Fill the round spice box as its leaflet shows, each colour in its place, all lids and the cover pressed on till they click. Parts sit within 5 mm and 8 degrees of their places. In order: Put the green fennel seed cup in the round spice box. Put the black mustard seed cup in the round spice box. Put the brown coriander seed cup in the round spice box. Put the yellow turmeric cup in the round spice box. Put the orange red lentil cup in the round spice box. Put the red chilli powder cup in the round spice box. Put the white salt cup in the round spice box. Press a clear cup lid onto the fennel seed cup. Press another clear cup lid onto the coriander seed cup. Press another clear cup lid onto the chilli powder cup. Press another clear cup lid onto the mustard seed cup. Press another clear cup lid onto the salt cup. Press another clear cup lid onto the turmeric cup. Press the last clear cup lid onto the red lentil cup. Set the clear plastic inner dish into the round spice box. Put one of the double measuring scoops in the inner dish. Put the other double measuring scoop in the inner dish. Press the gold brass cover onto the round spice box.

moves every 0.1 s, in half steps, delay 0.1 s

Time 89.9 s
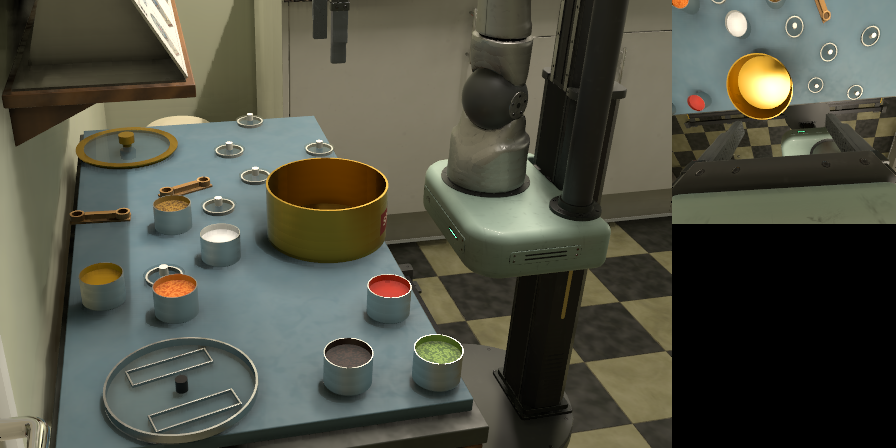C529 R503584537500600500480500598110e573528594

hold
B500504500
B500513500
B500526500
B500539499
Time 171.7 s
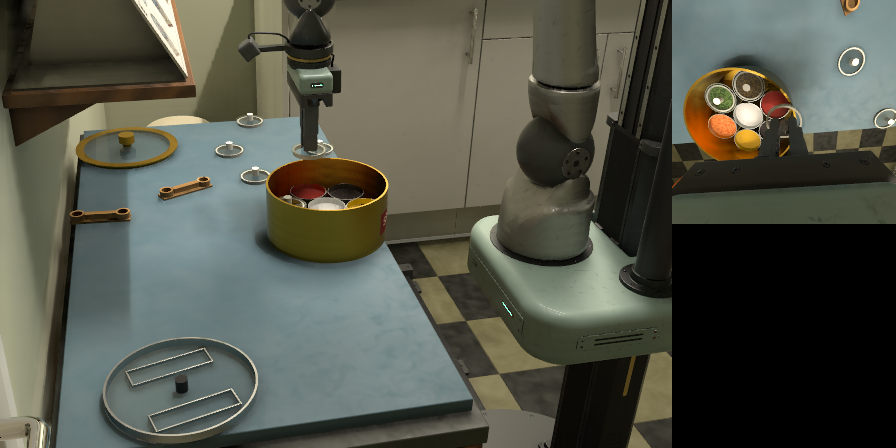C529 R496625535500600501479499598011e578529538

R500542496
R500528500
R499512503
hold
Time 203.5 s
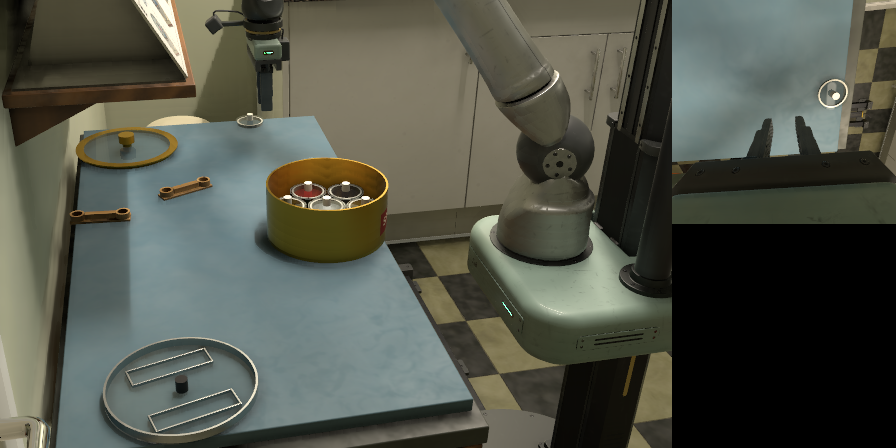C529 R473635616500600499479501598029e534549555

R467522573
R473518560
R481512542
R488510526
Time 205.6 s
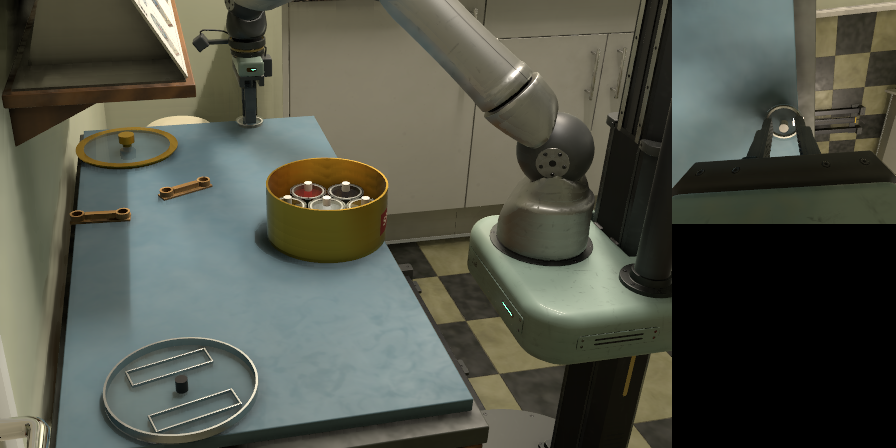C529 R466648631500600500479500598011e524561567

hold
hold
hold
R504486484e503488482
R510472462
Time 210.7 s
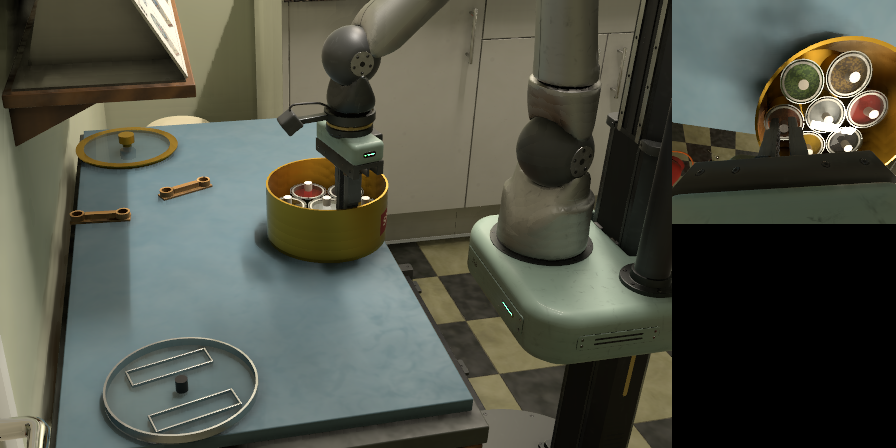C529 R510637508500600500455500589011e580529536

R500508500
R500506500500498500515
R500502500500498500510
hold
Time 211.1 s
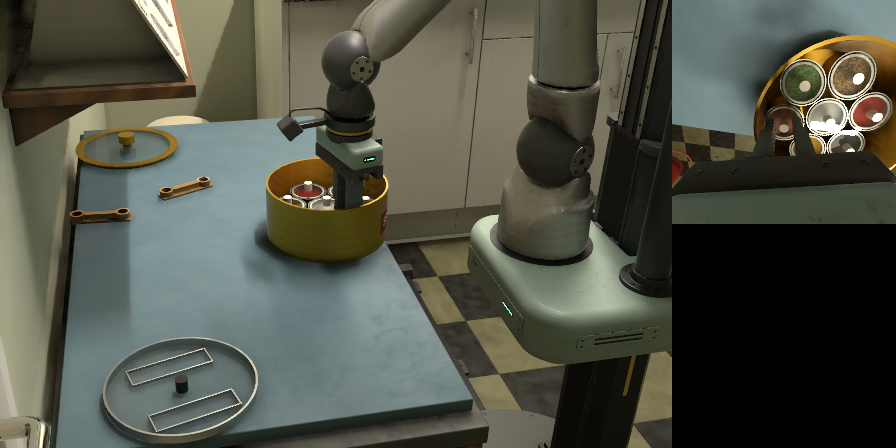C529 R510638508500600500454500589021e580529535

hold
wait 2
R501478502
R500456500
R489448493
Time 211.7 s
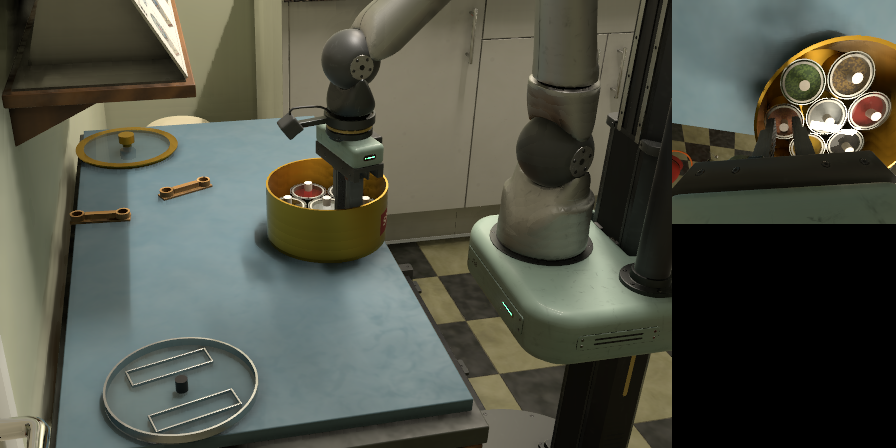C529 R510635509500600500454500589021e582528537

R475450482500502500500
R459460459
R447474434500504500504
R442492418500508500500
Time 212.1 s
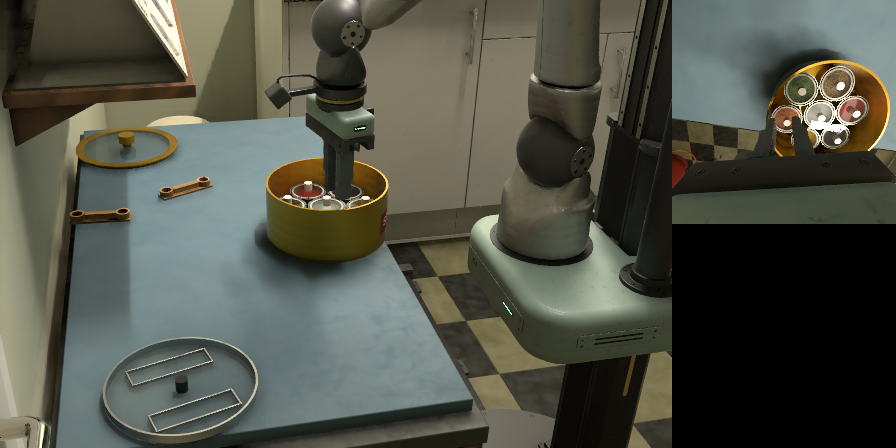C529 R503624502500600500455500590021e577529533

R444502414500510500500e441520440
R447510411500510500500
R448516410500510500500
R449520411498510501500
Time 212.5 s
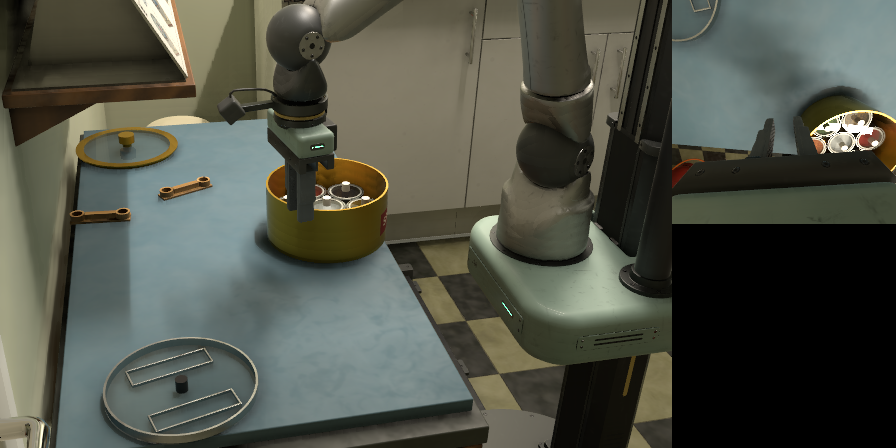C529 R491625482501600500462500593025e563535519

R449522411498510501500
R451522410498510501500
R451524410498510501500
R451526410499512503500
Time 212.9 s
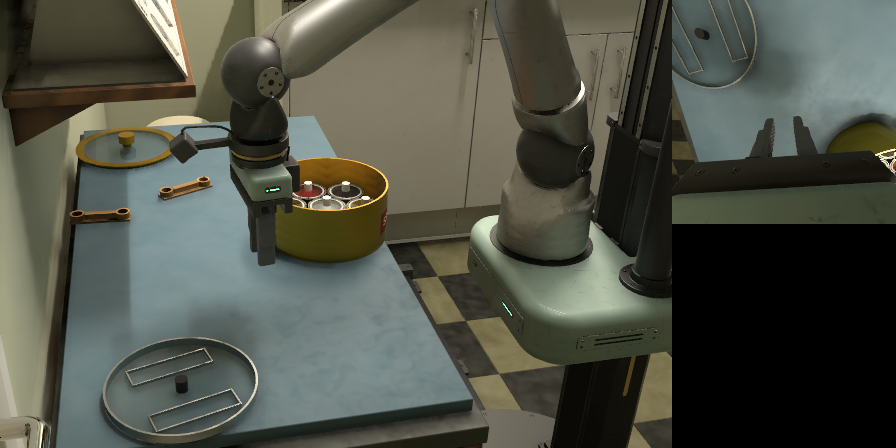C529 R480630462501600500470500595025e551544505

R452526412501512502500
R452526412500508500500
R452526417498508501500
R459524427
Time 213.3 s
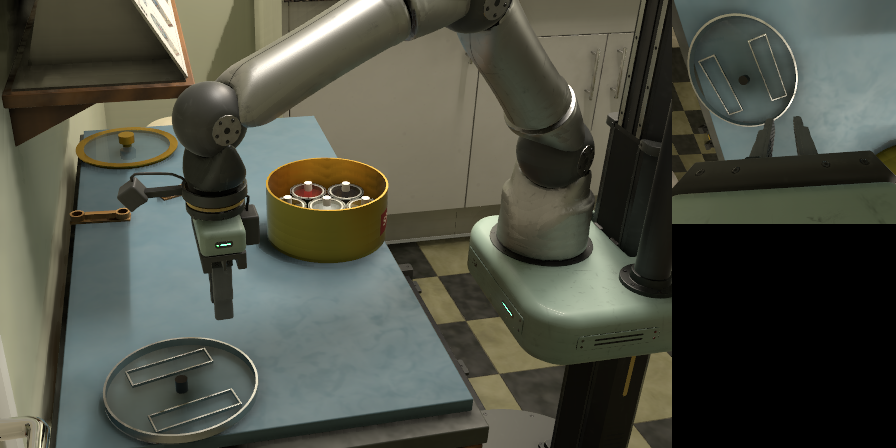C529 R469636442500600501477499597025e539560491

R466518439498502501500
R474510457
R483506475
R491502489
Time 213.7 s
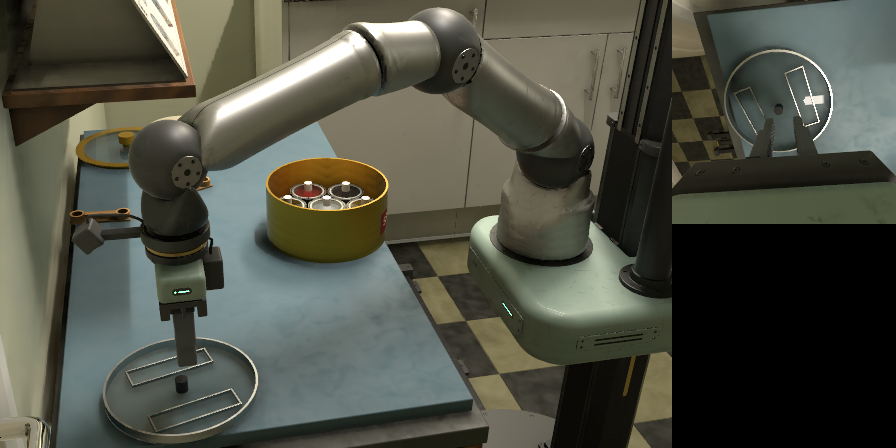C529 R462639430500600500479500598025e533572485

hold
hold
R500514500
R500528500
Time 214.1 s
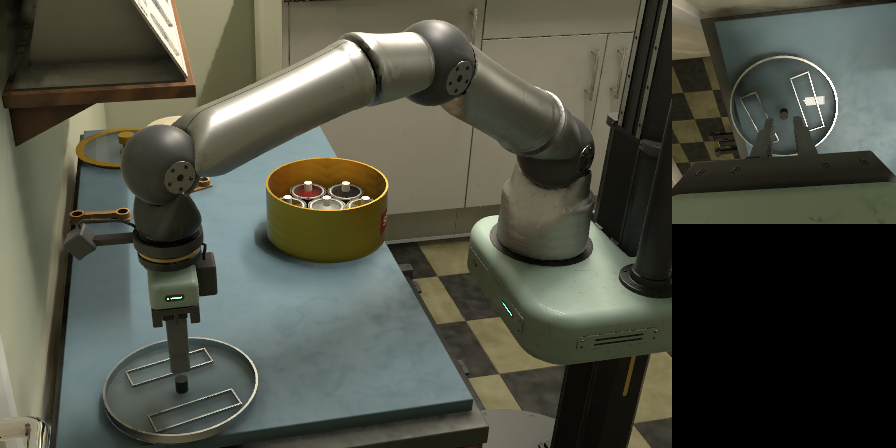C529 R461640429500600500479500598025e533572485

R500534500
R500532500
R499524498
R500516500
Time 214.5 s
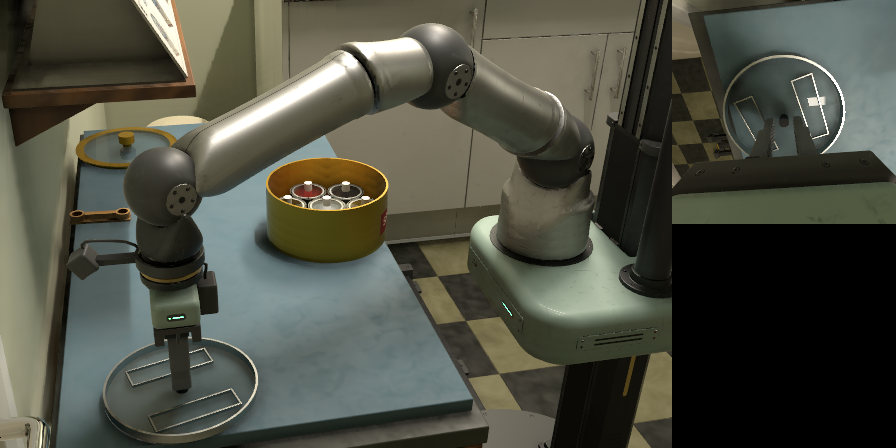C529 R461647429500600500479500598025e532574484

R500510500
R500506500
hold
hold
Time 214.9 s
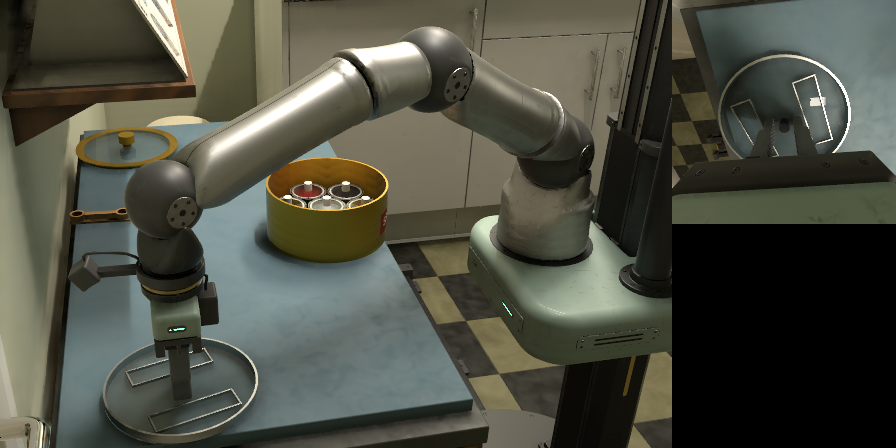C529 R461649429500600500479500598025e532574484

R500500500500500500475
hold
hold
hold
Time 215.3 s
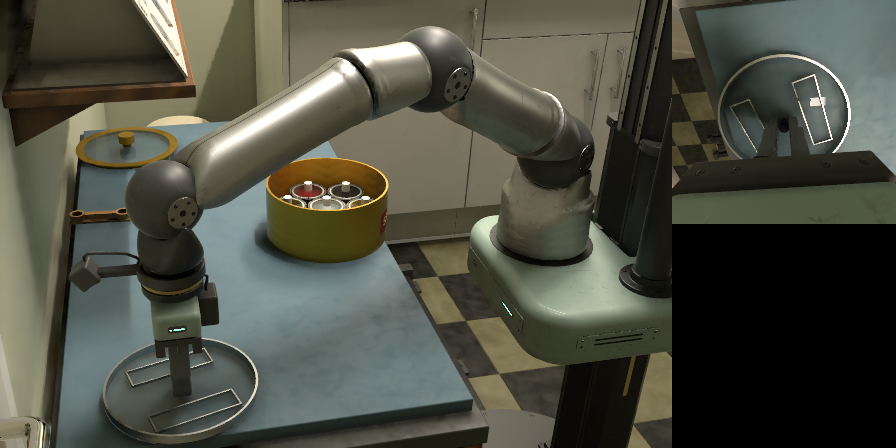C529 R461649429500600500479500598013e532574484

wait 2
R503482512
R510460529500498500500
R523444554500490500500
R531444572500482500500
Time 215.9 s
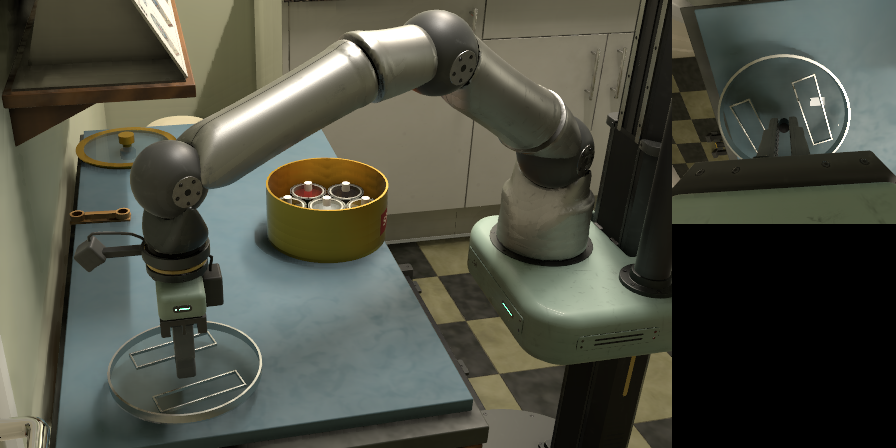C529 R464642436500600500476500597013e536565489

R536446583500474500500
R539454584502468499500
R540462586502464499500
R542466587500462500500
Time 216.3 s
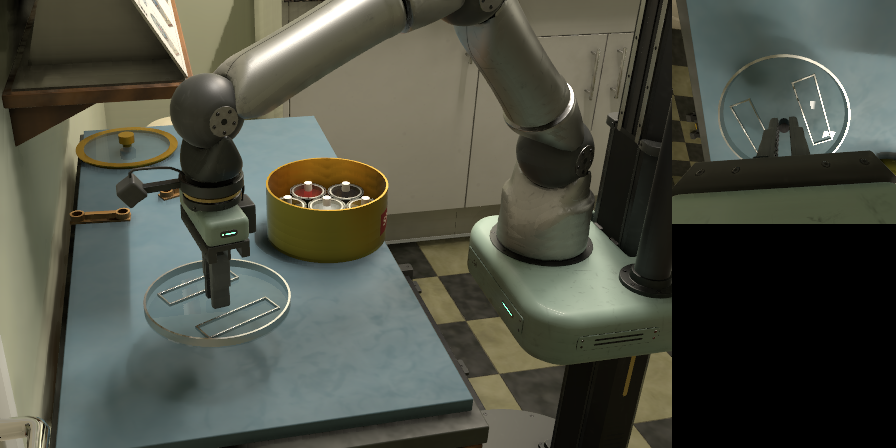C529 R472632455499600500454500589013e545548503

R542468589502462499500
R542472587502464499500
R541476588502464499500
R542476589500464500500
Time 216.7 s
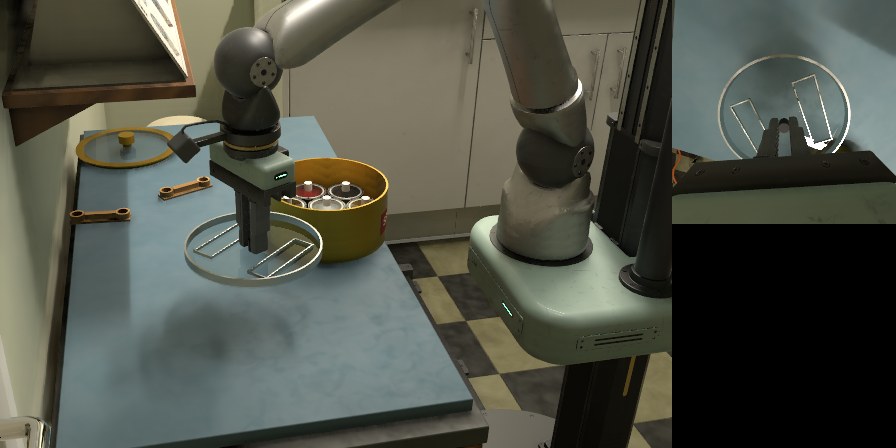C529 R482625475499600500430500572013e556538517

R542480589499464498500
R543482591501464497500
R543486591502464499500
R543490591502464499500
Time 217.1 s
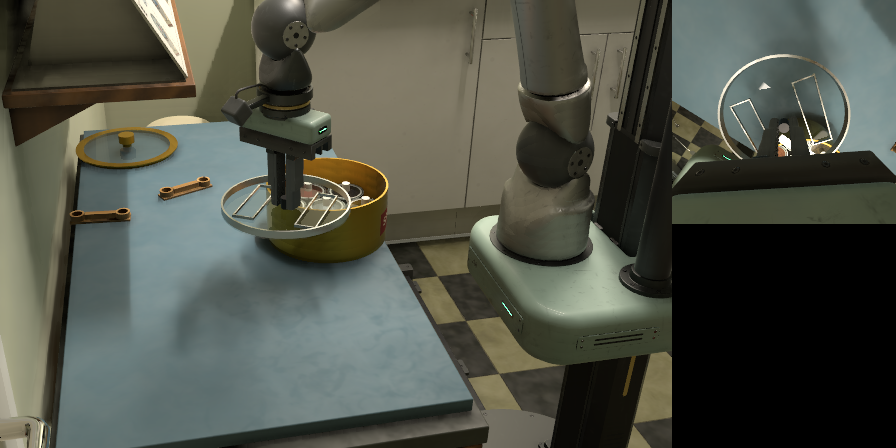C529 R491622495500600499413500549013e569531529

R541494592502466499500
R540500590500470500500
R537506581500480500500
R527512565502490499500
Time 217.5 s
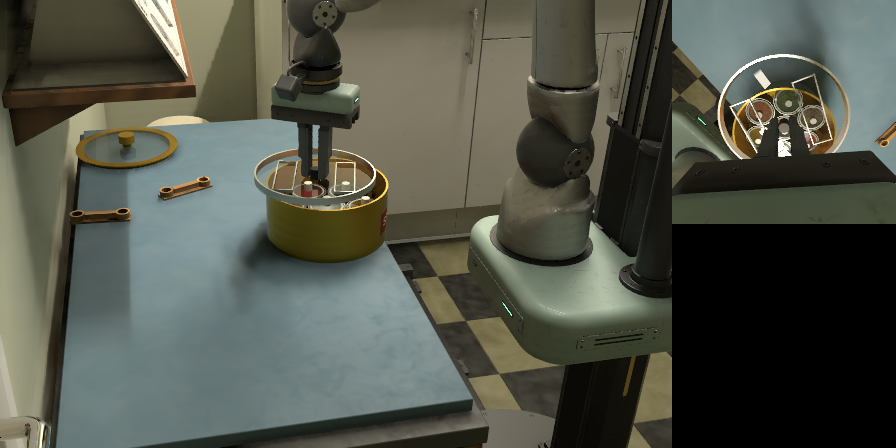C529 R500622515500600499404500529013e581529537

R517518544502494499500
R510516524
R503510510
hold
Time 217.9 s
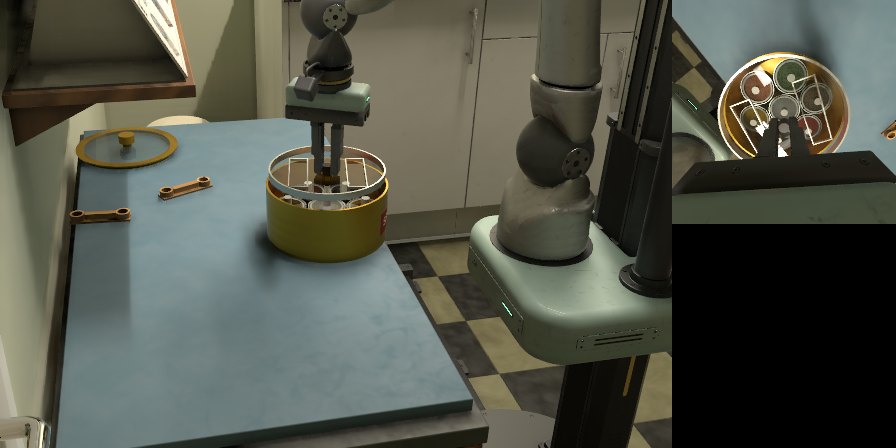C529 R503625521500600500403500526013e583529539

hold
hold
R500502500500502500500
R500508500500504500500
R500516500
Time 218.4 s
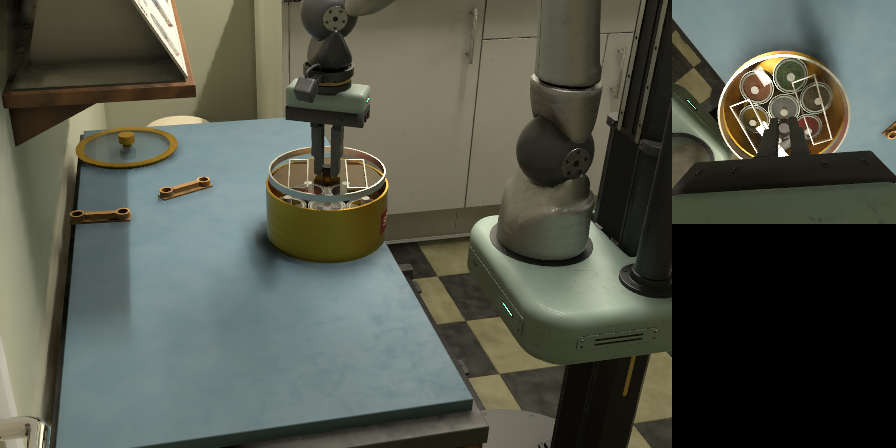C529 R503626521500600500404500527013e582529539

R500522500
R500524500
R500524500
R500520500
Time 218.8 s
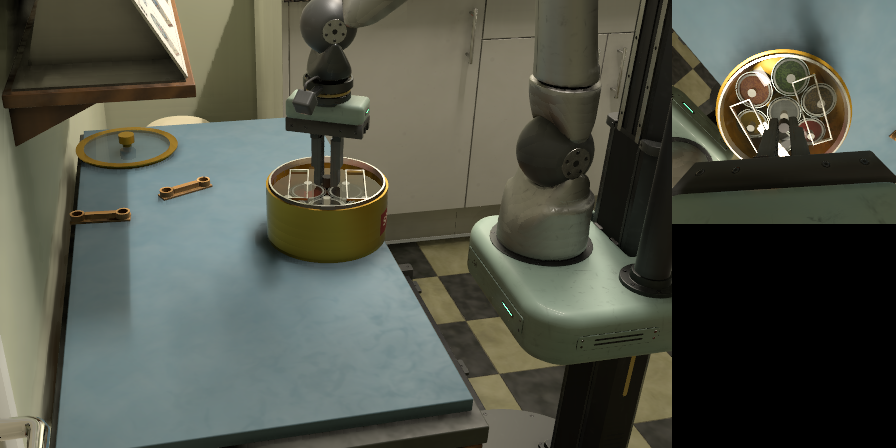C529 R503631521500600500404500528013e580529538

R500514500
R500508500
R500504500500500500514
R500500500500500500512
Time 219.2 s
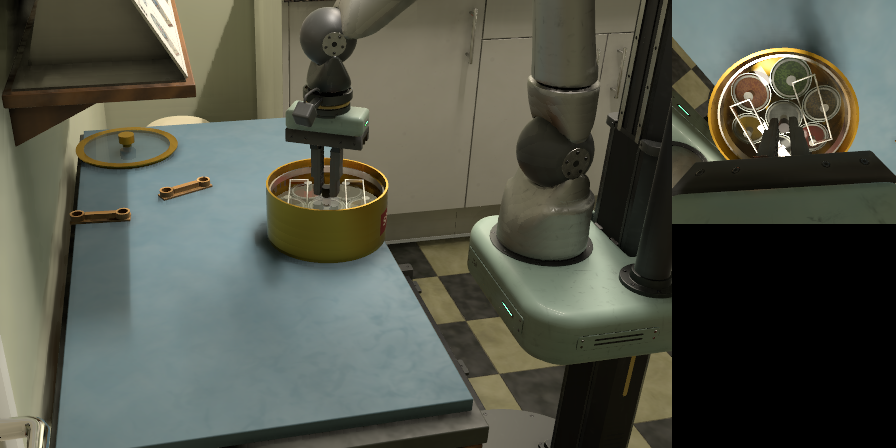C529 R503634521500600500404500528013e579529537

hold
hold
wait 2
R496478500498502501500
R487458501498504501500
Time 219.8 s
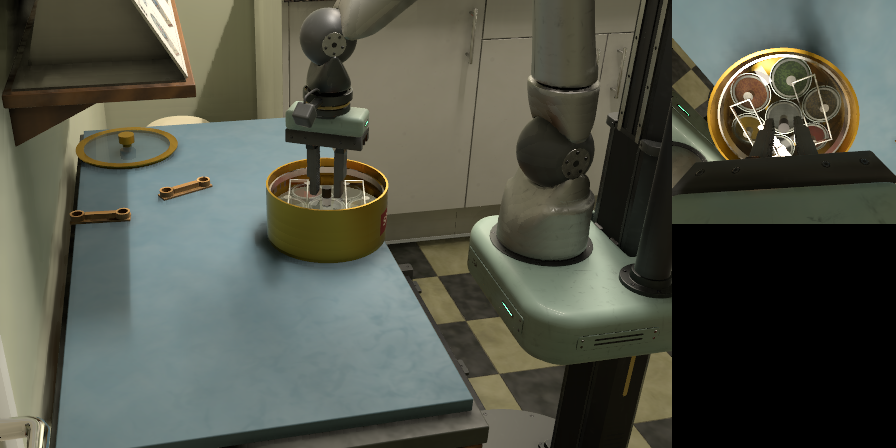C529 R502633521500600500404500528025e579529537

R462454506495510503500
R437462507490518503500
R429476510486526504500
R429490510485530506500
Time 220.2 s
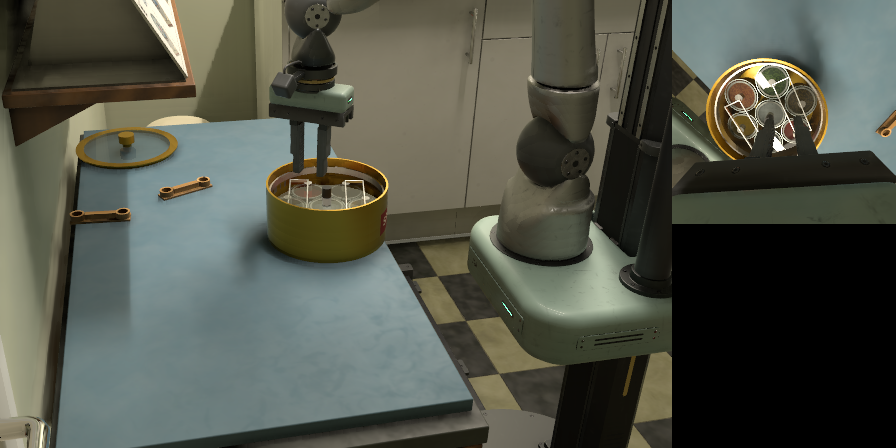C529 R492624522498600494408500538025e575530537

R431500509485532509500
R431504509486532511500
R433508509486532511500
R433512509486532511500
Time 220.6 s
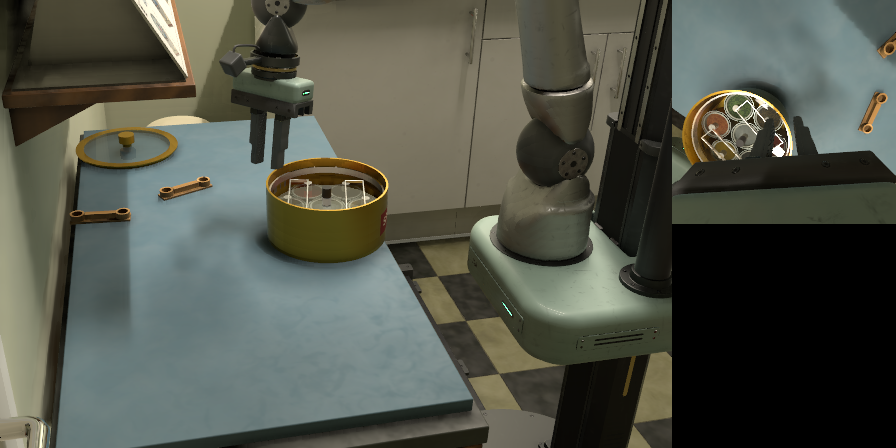C529 R477624524489598485420500560025e566532536

R433512509487532513500e465510488
R432514508488534514500e468510489
R434516507490532515500
R433516509490532515500
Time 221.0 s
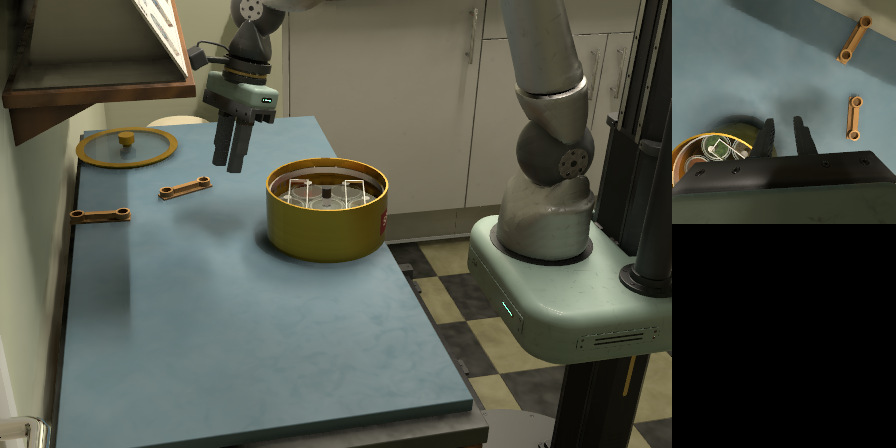C529 R462627526475595479438500578025e558534534

R435518508490532515500
R434520507491532517500
R434520507492532519500
R436520506494532517500
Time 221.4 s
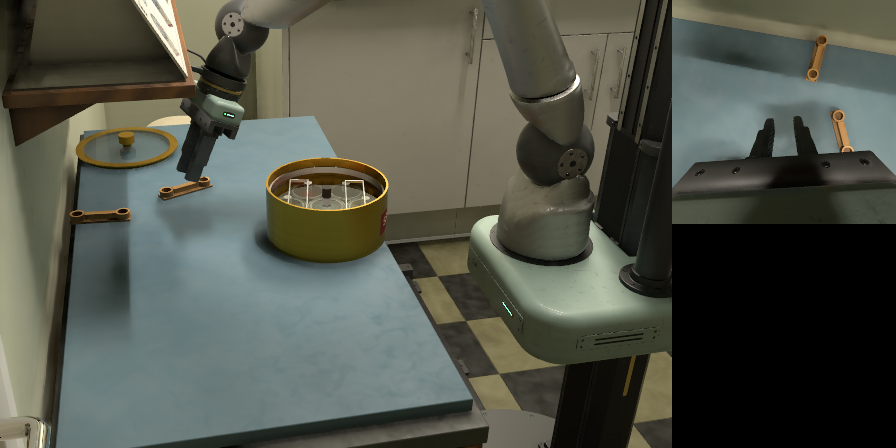C529 R447631528459589481459500591025e550538532

R434522507494532517500
R430524507496530516500
R430524507498522513500
R435522504499514510500
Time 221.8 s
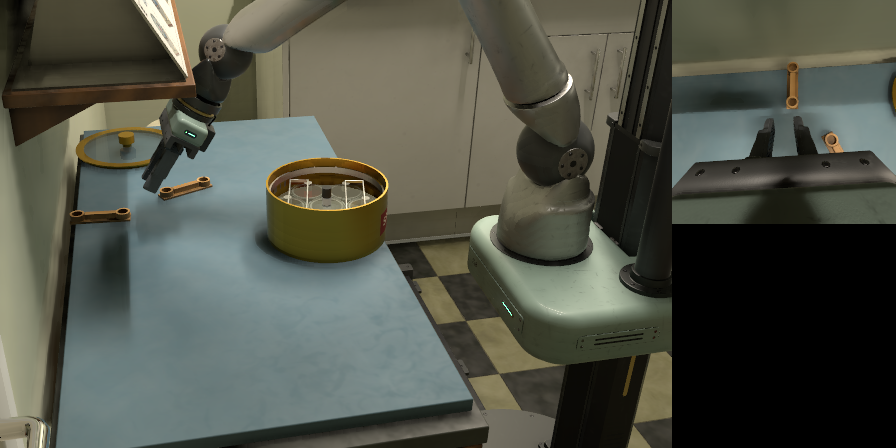C529 R431636530445583489481500598025e540543529

R451516504499508505500
R469508502499504503500
R487504501
R497502499
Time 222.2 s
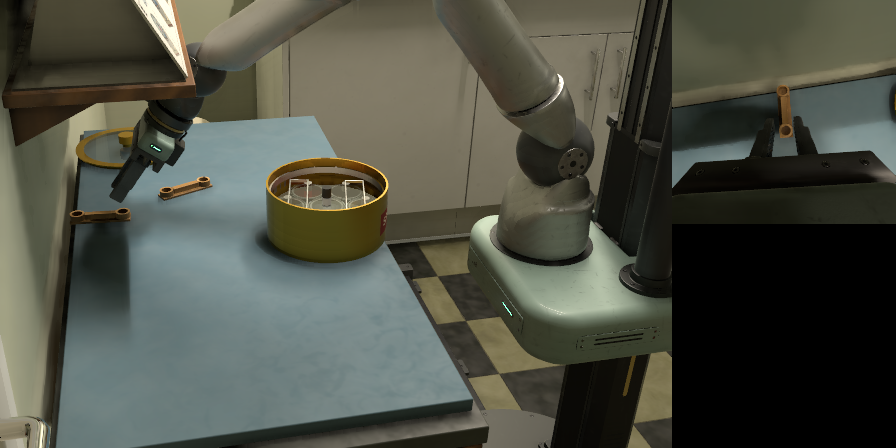C529 R422639531442581492487500599025e534548528

hold
hold
hold
R490510499
R480522498
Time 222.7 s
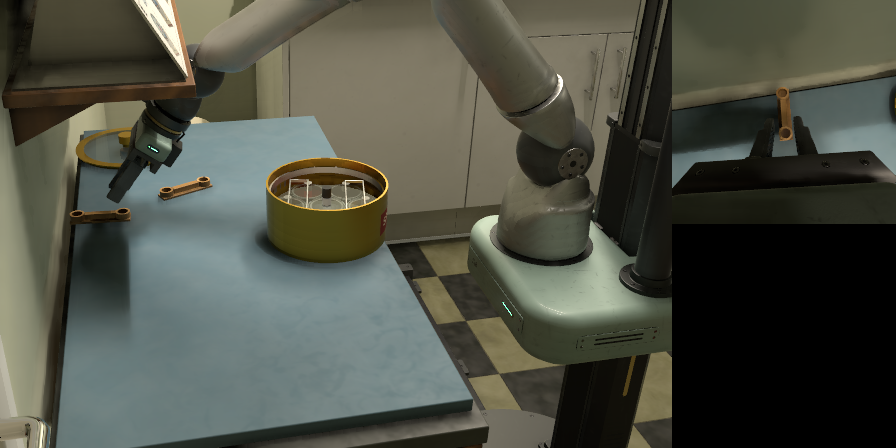C529 R421640531442581492487500599025e533548528

R475528497
R476524495
R480520498
R486516499
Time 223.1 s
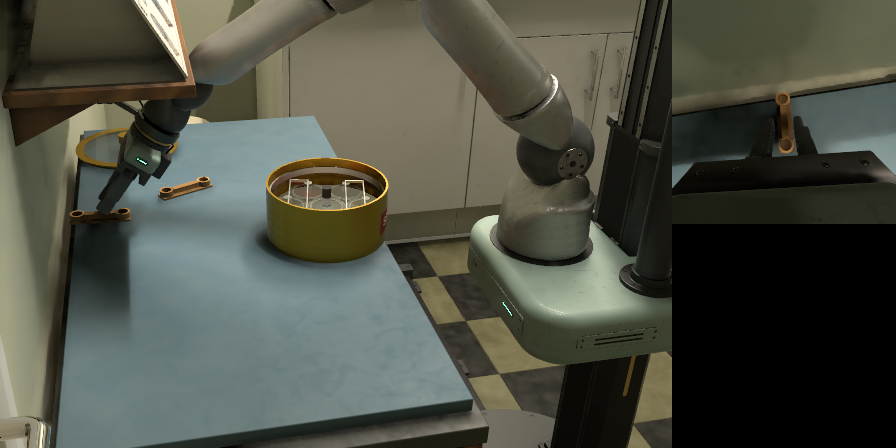C529 R416645530442581492486500599025e528553527

R491508501
R497504499
R499502498
hold
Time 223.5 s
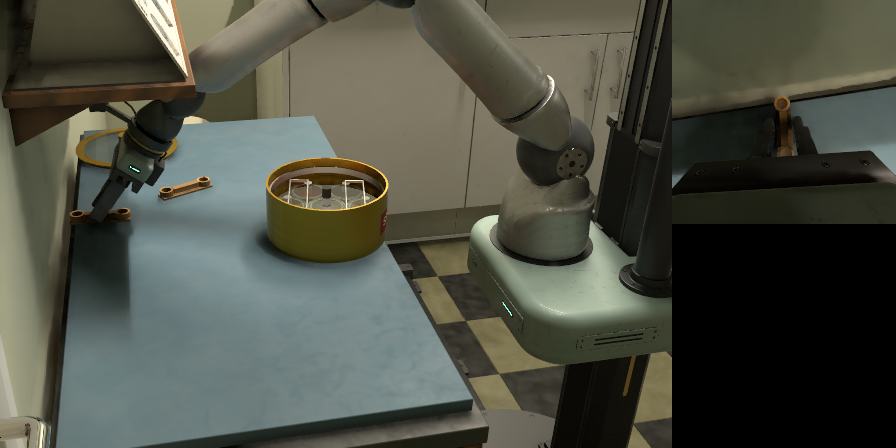C529 R415647530442581492487500599025e527554527

R500500500500500500475
hold
hold
hold
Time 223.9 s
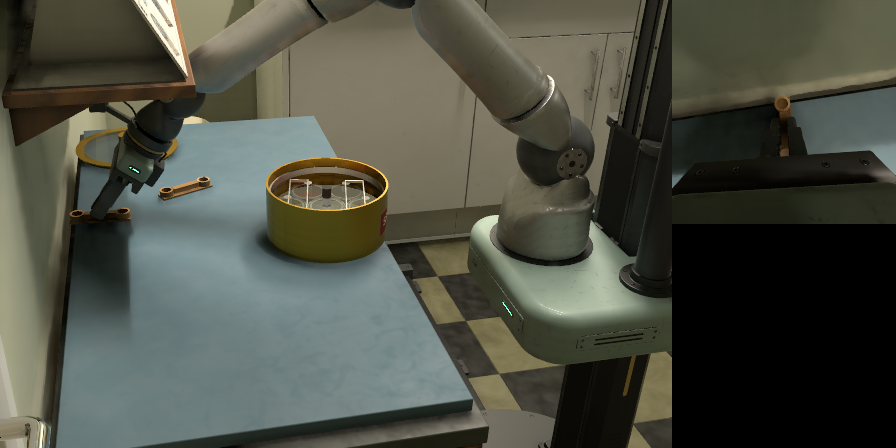C529 R415647530442581492487500599009e527554527

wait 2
R516484500500498500500
R535468500500496500500
R561456501500488500500
R578456498500478500500e567446534
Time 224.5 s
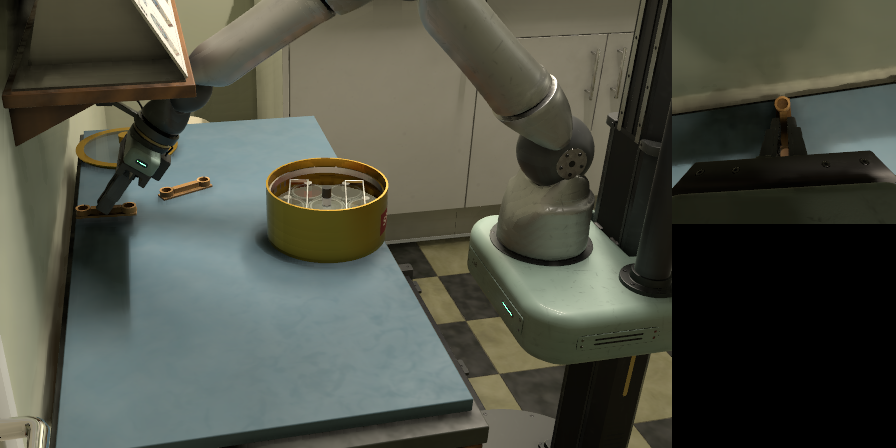C529 R420643530442581490484500599009e534547530

R581458498500470500500
R574466495499466498500
R570470496499464498500
R569472494500462500500
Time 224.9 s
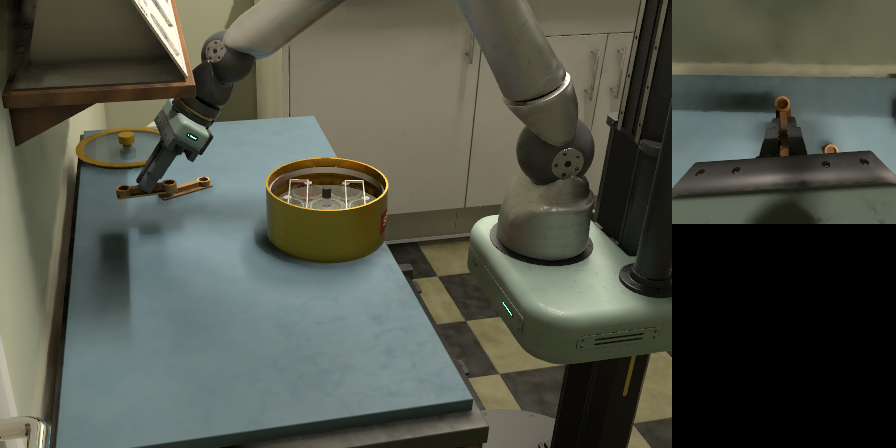C529 R437634529445581478462500592009e548538540

R569474494499462498500
R570476493499462498500
R570478493500462500500
R571478490500462500500
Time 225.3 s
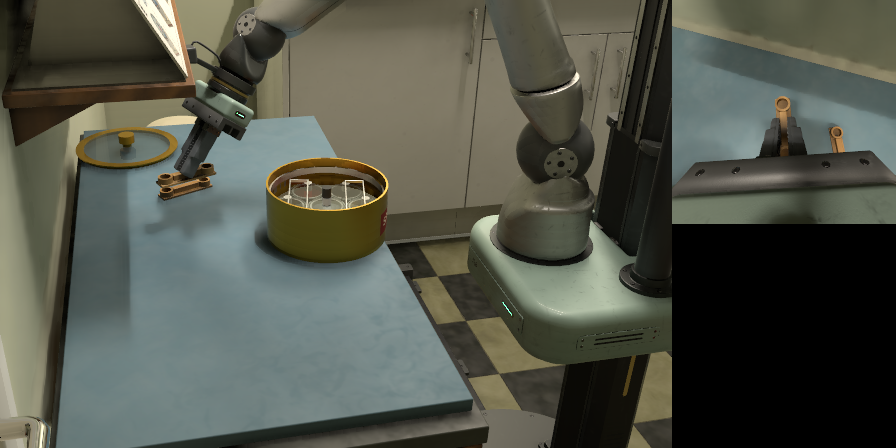C529 R455628528455581462434499575009e559534544

R571480490499462498500
R571482490499462498500
R572484492499464498500
R574486491502464499500
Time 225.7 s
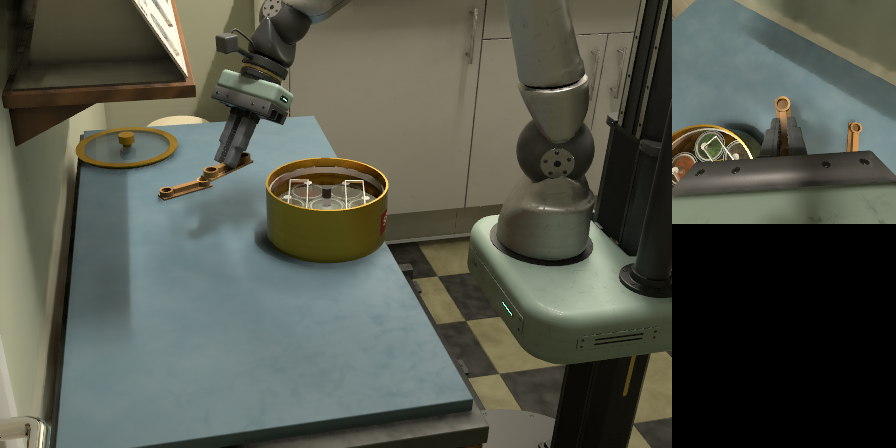C529 R469624526466581451418500557009e568531544

R573488489502462499500
R572488487499462498500
R573492489499462498500
R575494490499462498500
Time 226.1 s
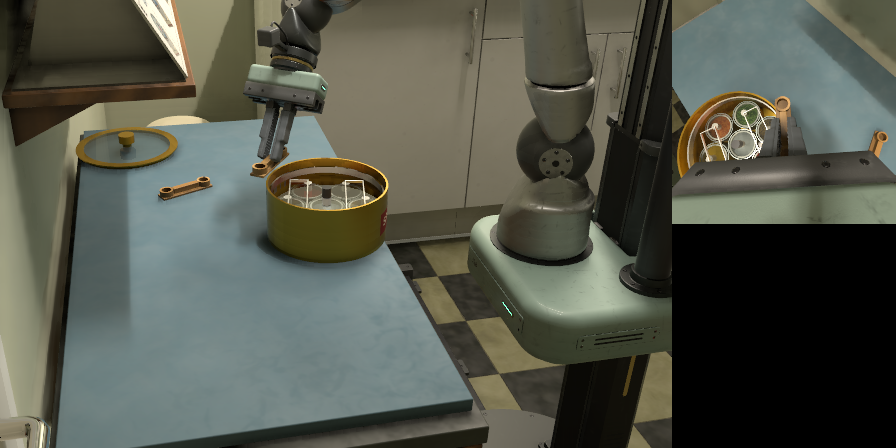C529 R485621523481581444405499532009e575529543

R581498487499464498500
R583502487500466500500
R580506490500476500500
R568512492499484498500
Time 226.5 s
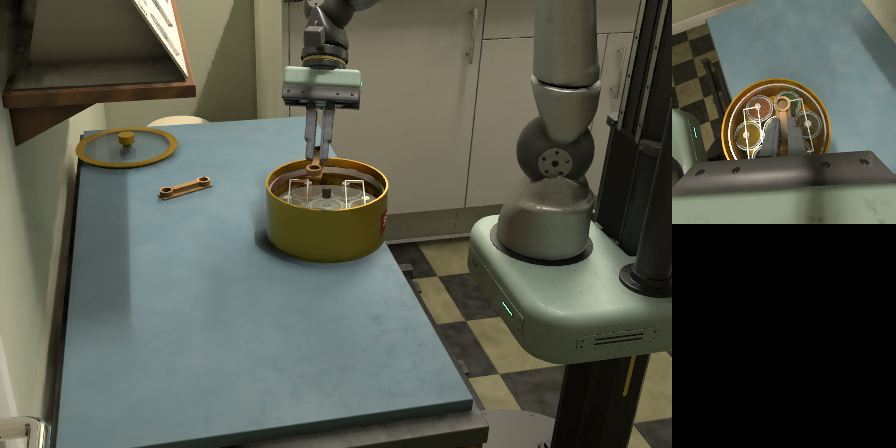C529 R503621521496581441400499506009e584528541

R550514494
R528512497
R513506499
R504502500502498499500
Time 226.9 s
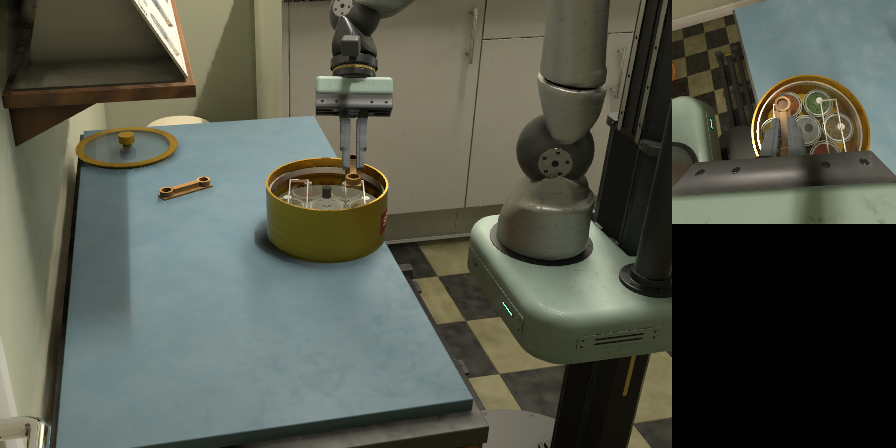C529 R513624520499581441400500501009e589528540

R500500500
R498500501500500500500
R498502501
R500514500500502500500
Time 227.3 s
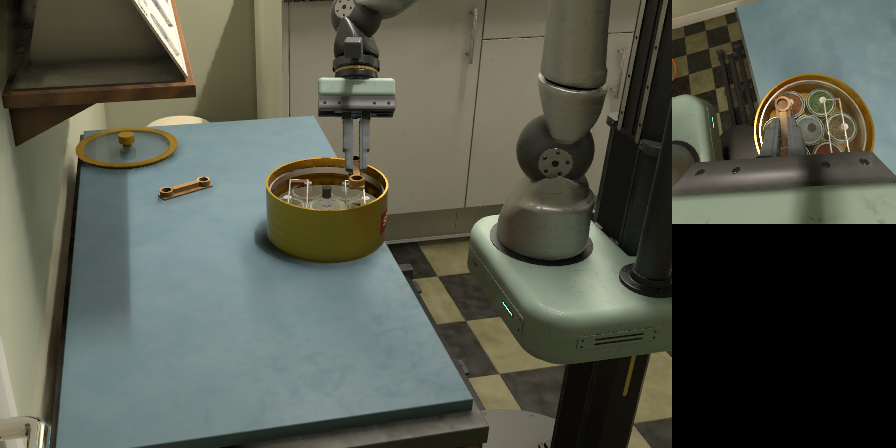C529 R513624520500581441400500501009e588528540

R499526498
R499530498
R500528500
R502522499
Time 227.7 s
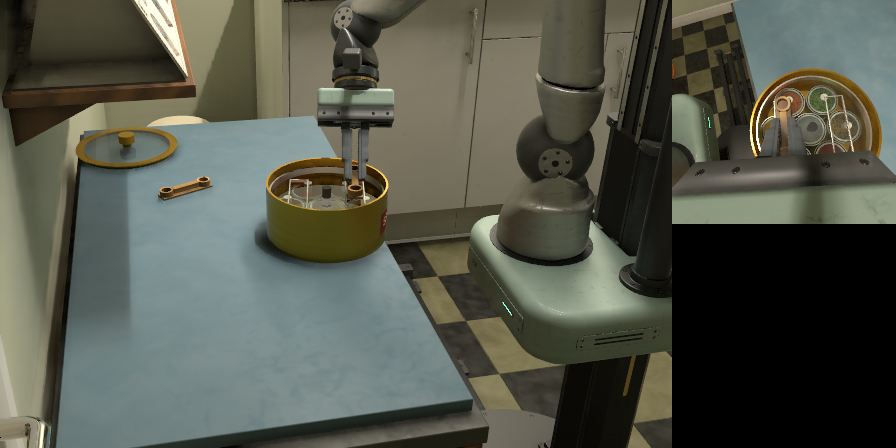C529 R513629520500581441400500501009e584528541

R500514500
R500508500
R501504502500500500515
R500502500500500500510
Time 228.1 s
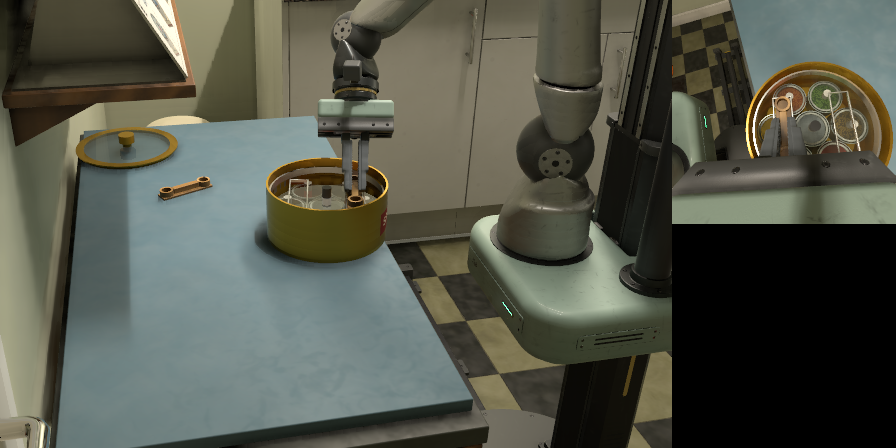C529 R513632520499581441400500501009e583528542

R500500500
hold
hold
hold
R495478503500502500500
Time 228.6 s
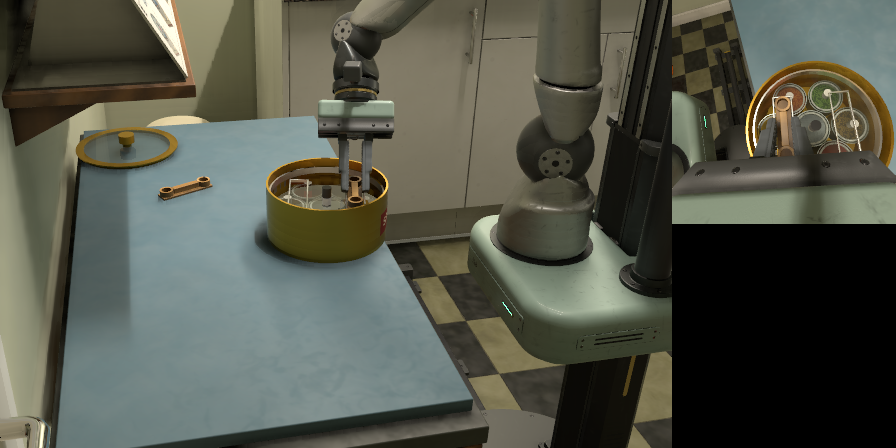C529 R513632520499581441400500501019e583528541

R488454507503504501500
R469446518504510500500
R448450531509518499507
R435468539511526498500
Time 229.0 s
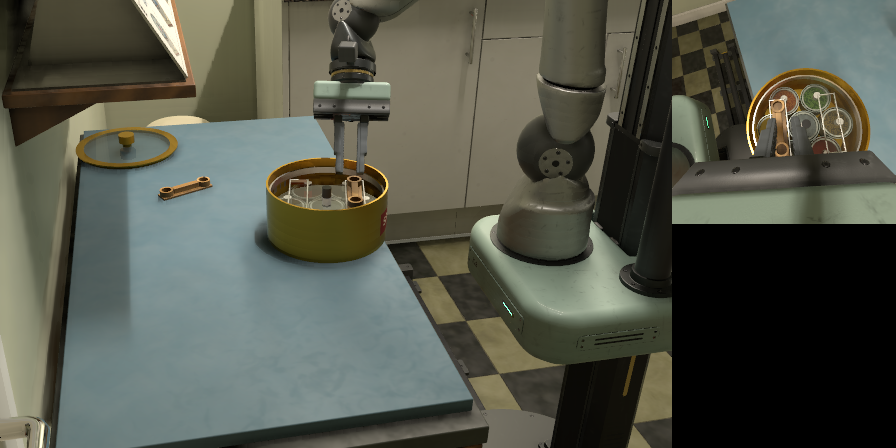C529 R508623523496583444400500508019e587528541

R432488543512532497500
R427504546514534496500
R431512544514532496500
R431518544516532495500
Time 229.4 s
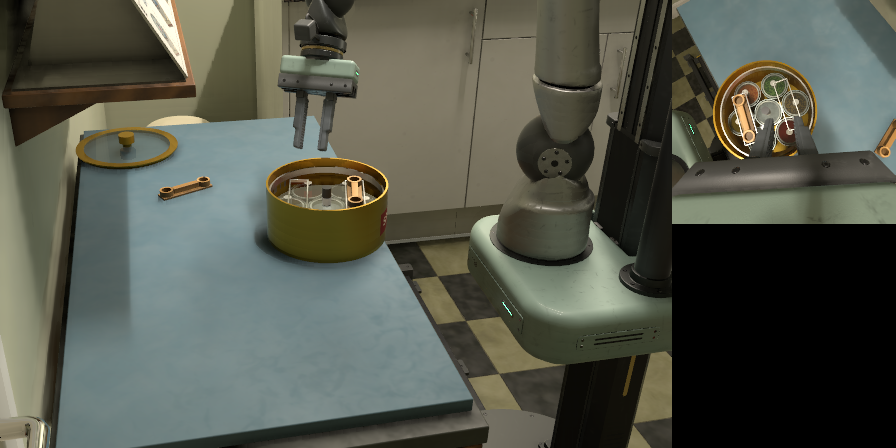C529 R490621534485589456406501534026e579529543

R431522544516534495500
R432526543513534495500
R435528543514534492500
R435530543514534492500
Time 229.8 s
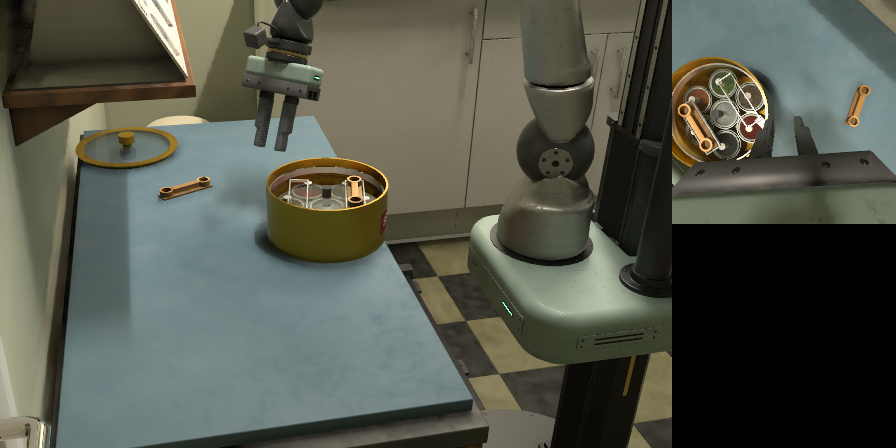C529 R477626542481593469416501554026e566531545

R434532542512534493500
R432534543511532491500
R433536544510530489500
R440536540508524493500
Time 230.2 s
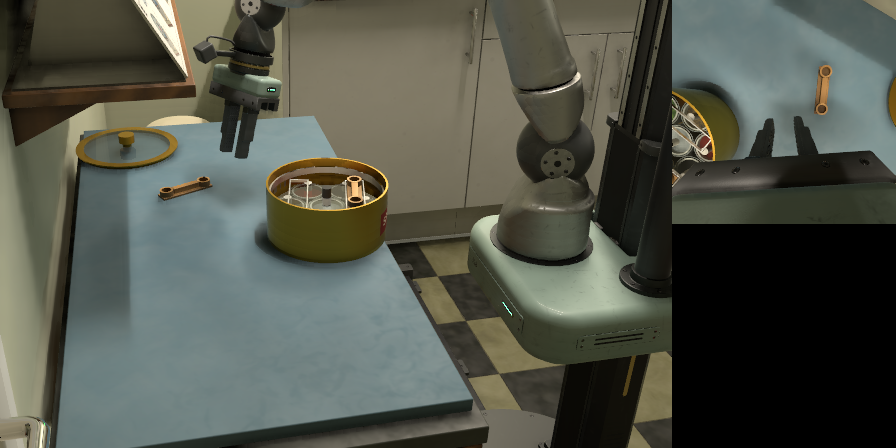C529 R462633552482597482432501574026e550537547

R449532535505516497500
R462522525503508498500
R475512517
R488504507
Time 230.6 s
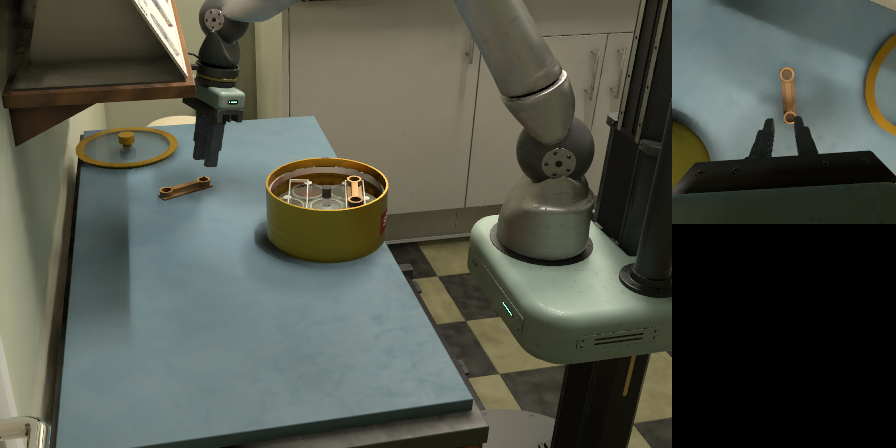C529 R452639559484598488441500580026e540543548

R497502502
hold
hold
R490512492
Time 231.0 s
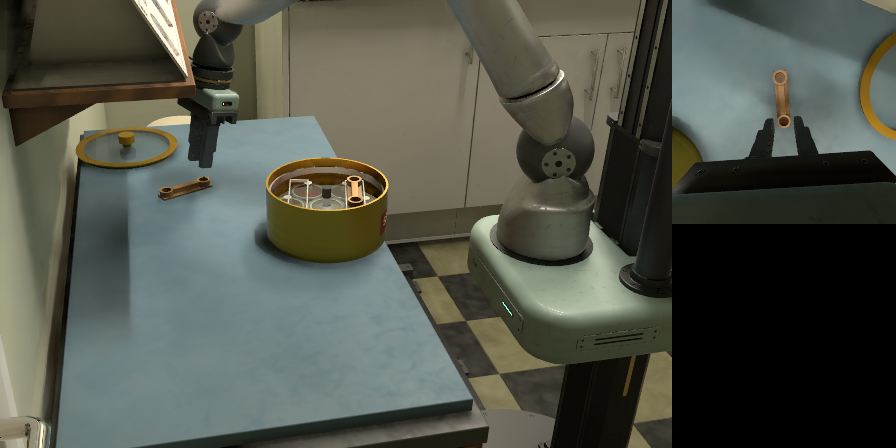C529 R451640559483598488441500580026e540543548

R481526483
R475532482
R479528485
R484522489
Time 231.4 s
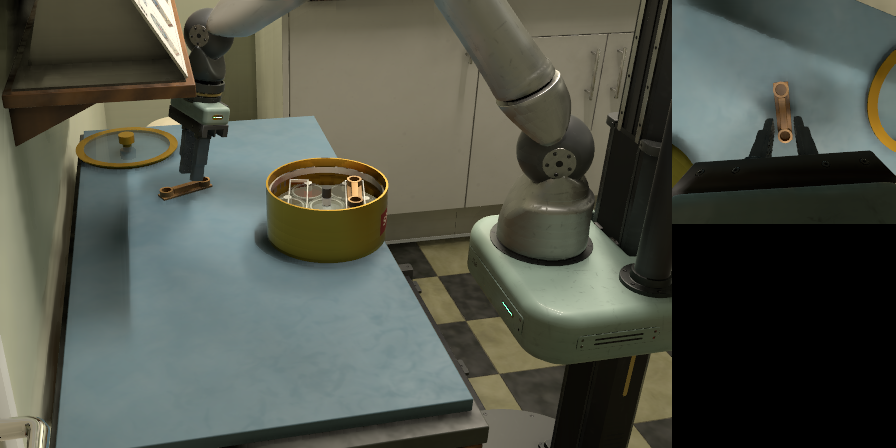C529 R446646556483598488441500580026e535547548

R488516491
R492510495
R496506498
R499502498
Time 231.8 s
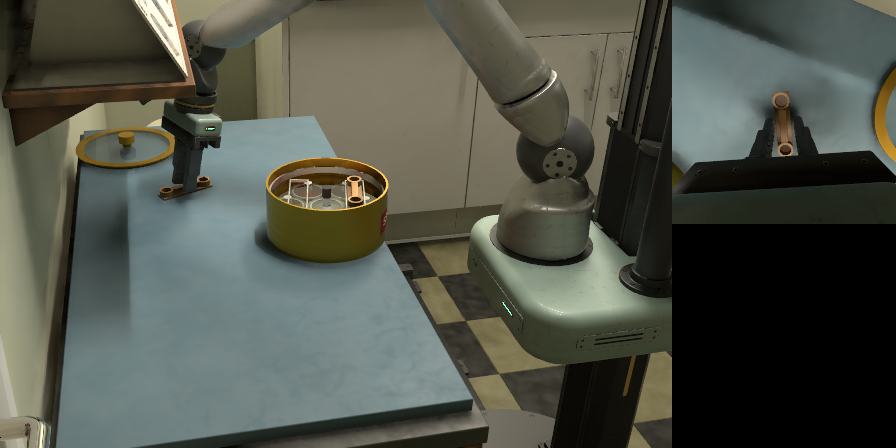C529 R444648555483598488441500580026e533548547

hold
R500500500500500500474
hold
hold
